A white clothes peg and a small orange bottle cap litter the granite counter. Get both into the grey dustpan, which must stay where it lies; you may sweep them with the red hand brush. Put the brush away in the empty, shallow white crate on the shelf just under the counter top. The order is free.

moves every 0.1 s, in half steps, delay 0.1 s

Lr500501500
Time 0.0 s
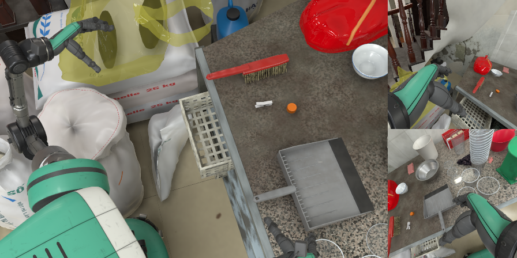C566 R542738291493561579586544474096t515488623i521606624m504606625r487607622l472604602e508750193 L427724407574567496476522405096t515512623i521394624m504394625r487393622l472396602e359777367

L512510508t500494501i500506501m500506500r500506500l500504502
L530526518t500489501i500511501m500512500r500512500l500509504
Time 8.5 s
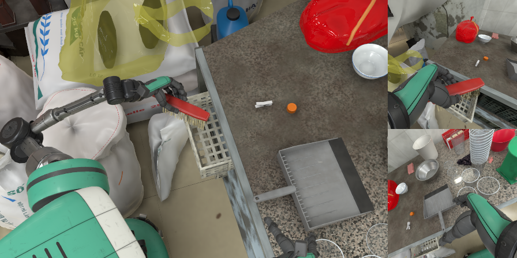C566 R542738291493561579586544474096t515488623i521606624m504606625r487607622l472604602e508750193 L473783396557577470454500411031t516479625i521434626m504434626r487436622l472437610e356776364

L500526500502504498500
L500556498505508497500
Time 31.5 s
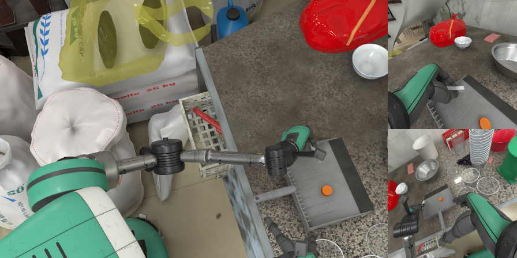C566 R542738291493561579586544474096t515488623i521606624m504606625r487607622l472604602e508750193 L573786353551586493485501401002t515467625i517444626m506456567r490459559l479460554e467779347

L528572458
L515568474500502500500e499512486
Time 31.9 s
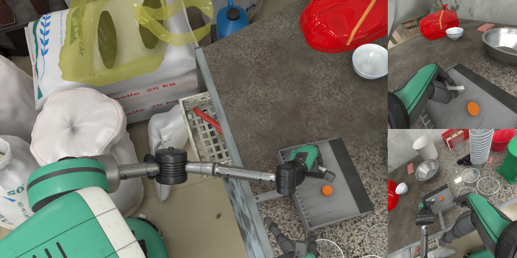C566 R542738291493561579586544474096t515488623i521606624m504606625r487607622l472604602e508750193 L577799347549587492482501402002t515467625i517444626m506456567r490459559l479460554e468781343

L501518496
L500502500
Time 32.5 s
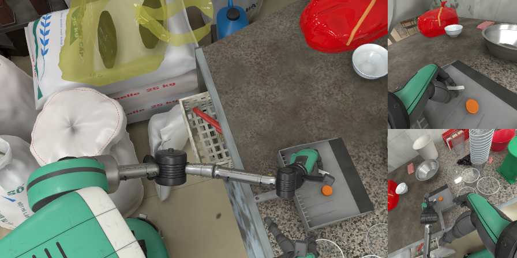C566 R542738291493561579586544474096t515488623i521606624m504606625r487607622l472604602e508750193 L578801346549586491482500402002t516467625i517444626m506456567r490459559l479460554e468781342

L500496500t500498499i500502499
L500494500t500501500i500499500
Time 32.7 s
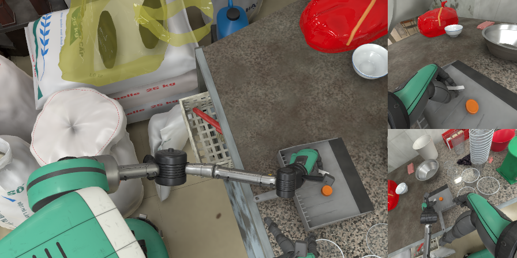C566 R542738291493561579586544474096t515488623i521606624m504606625r487607622l472604602e508750193 L578801346550586491482500402002t516467625i516444626m506456567r490459559l479460554e468781342

L500490500t500502500
L498478500t500502500i500498500
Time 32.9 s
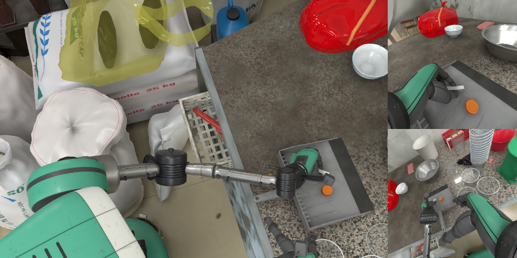C566 R542738291493561579586544474096t515488623i521606624m504606625r487607622l472604602e508750193 L578801346549586491482500402004t515468625i516443626m506456567r490459559l479460554e468781342

L498458500t500502500i500498500
L494434499t500505500i499493500m500500501r500500501l500500501
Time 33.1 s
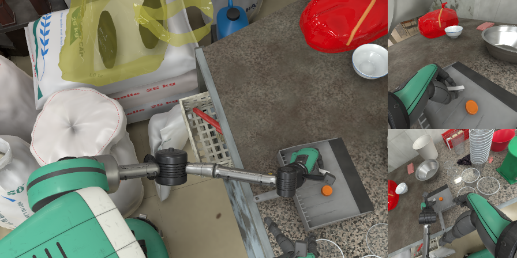C566 R542738291493561579586544474096t515488623i521606624m504606625r487607622l472604602e508750193 L577797346550586491482500402005t515469625i516442626m506456567r490459559l479460554e468780342

L489418496t500509499i499489499m500501503r500501503l500501502
L473412495t500512499i499485499m500502504r500501505l501502503
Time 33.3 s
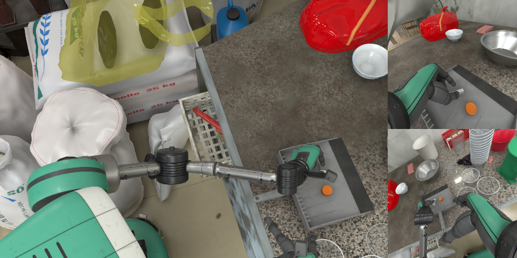C566 R542738291493561579586544474096t515488623i521606624m504606625r487607622l472604602e508750193 L577789346550586491482500402011t515473625i516437626m506456568r490459560l478460555e470778343

L458416494t500512499i499485499m500501504r500501505l501502503
L444428495t500507500m500501503r500500502e493498524
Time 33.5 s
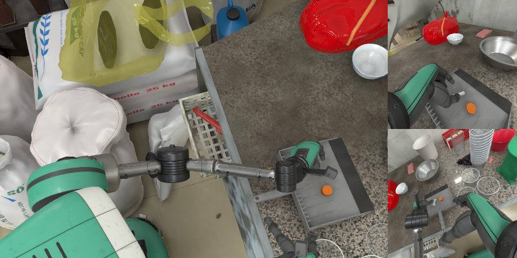C566 R542738291493561579586544474096t515488623i521606624m504606625r487607622l472604602e508750193 L571779345550586491482500402026t515482624i515425625m506458571r490460564l479462557e470777344

L440440494m500499503r500500502l500500502e491496535
L442452493i500499500m500499503e489492539
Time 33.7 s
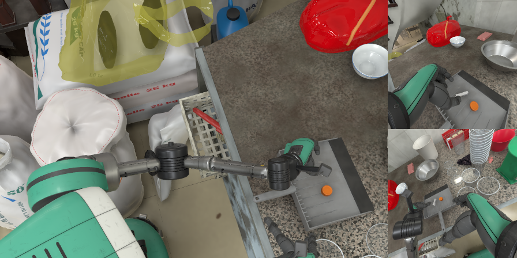C566 R542738291493561579586544474096t515488623i521606624m504606625r487607622l472604602e508750193 L567774345550586491483500402029t515484624i515422625m506458572r490460565l479462558e468777347

L452464493e491488536
L471478496l500499501e495490524
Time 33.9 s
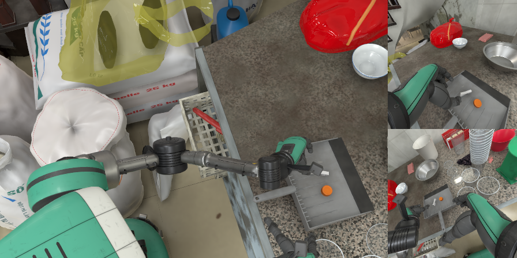C566 R542738291493561579586544474096t515488623i521606624m504606625r487607622l472604602e508750193 L562770344550586492483500402029t515484624i515422625m506457574r490460566l479462559e467776351

hold
hold
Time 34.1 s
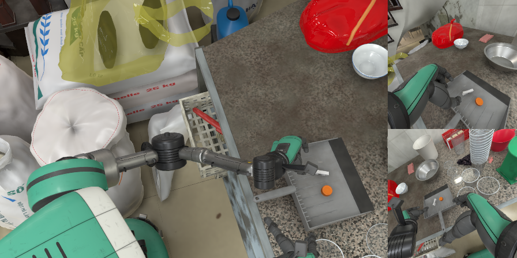C566 R542738291493561579586544474096t515488623i521606624m504606625r487607622l472604602e508750193 L560769344550586491483500402029t515484624i515423625m506457574r490460566l478461559e467775352

hold
hold
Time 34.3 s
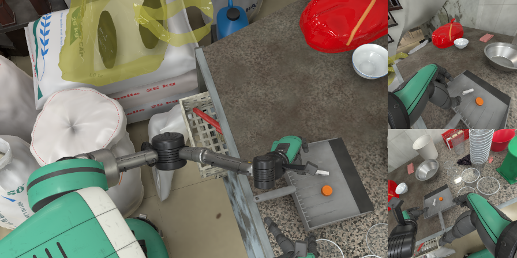C566 R542738291493561579586544474096t515488623i521606624m504606625r487607622l472604602e508750193 L560769344550586491483500402029t515484624i515423625m506457574r490460566l478461559e467775352

hold
hold
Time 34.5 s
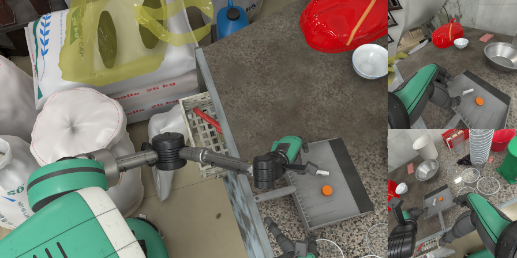C566 R542738291493561579586544474096t515488623i521606624m504606625r487607622l472604602e508750193 L560769344550586491483500402029t515484624i515423625m506457574r490460566l478461560e467775352

hold
hold
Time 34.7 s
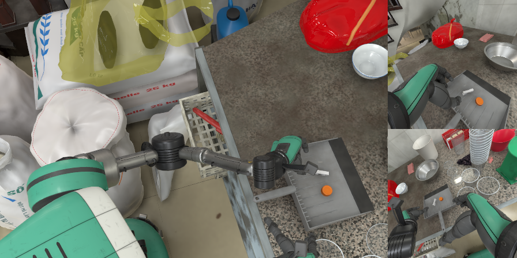C566 R542738291493561579586544474096t515488623i521606624m504606625r487607622l472604602e508750193 L560769344550586491483500402029t515484624i515423625m506457574r490460566l478461560e467775352

hold
hold
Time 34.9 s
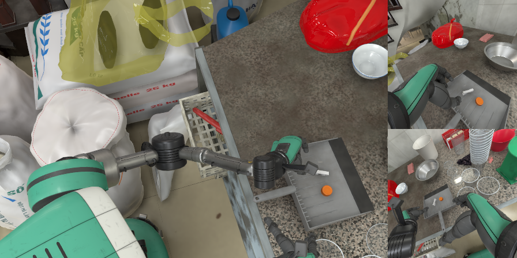C566 R542738291493561579586544474096t515488623i521606624m504606625r487607622l472604602e508750193 L560769344550586491483500402029t515484624i515423625m506457574r490460566l478461560e467775352

done
